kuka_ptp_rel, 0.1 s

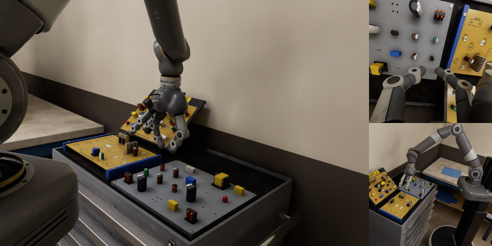R joints 20 34 16 101 -24 52 -80, 612 -69 87, 2 2 -100, 39 92 3, 20, tips 0 -23 176, 30 125 157, 0 21 178, -30 125 157. Torso joints 899. Base. Camera -177 -329 378, 93 25 -26, 27 -96 5

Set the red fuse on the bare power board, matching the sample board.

PTP_REL {A1 0.75, A2 -1.15, A3 -2.14, A4 1.73, A5 1.79, A6 -1.19, A7 5.40}
GRIP(20.8)
